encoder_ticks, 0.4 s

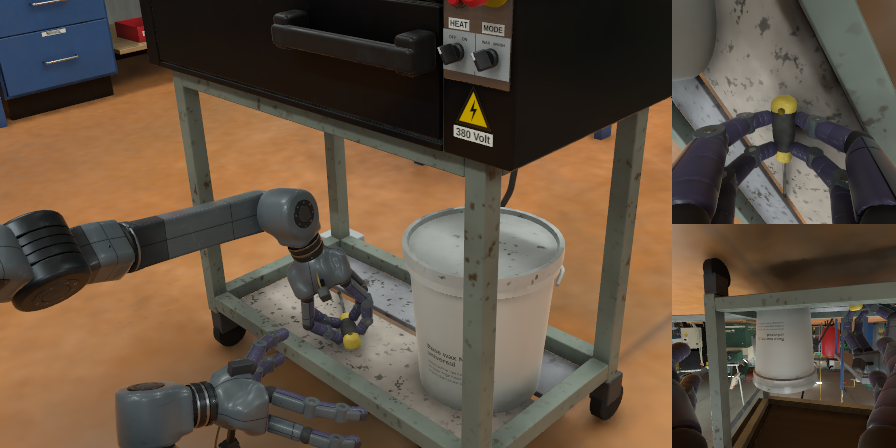R joints 51 0 -106 75 -21 -94 23, 645 161 223, 95 -19 -24, 19 98 0, 151, tips 22 -115 156, 22 115 159, -22 115 159, -22 -115 159. L joints 57 26 -34 29 -127 64 135, 855 349 138, 31 -12 -94, -78 54 -33, 25, tips 22 21 175, 22 -23 175, -22 -17 173, -22 17 173. Torso joints 16. Camera 83 -572 931, 57 69 -44, 75 -66 -6
2625,2044,846,2905,1815,983,2307,151,22,-115,156,22,115,159,-22,115,159,-22,-115,159,2691,2340,1657,2378,604,2771,3584,25,22,21,175,22,-23,175,-22,-17,173,-22,17,173,16

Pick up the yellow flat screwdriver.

2625,2044,846,2905,1815,983,2307,151,22,-114,156,22,116,159,-22,116,159,-22,-116,159,2688,2334,1659,2375,654,2814,3370,10,22,5,169,22,1,165,-22,0,166,-22,2,168,16
